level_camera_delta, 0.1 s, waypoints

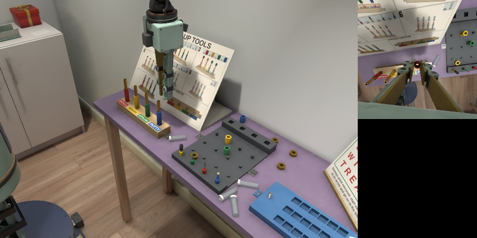R -40 501 839, 3 100 0, 45 -2 -89, 18. Camera 637, 1 59 80, 100 -1 0

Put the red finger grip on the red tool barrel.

R419471554501500502482
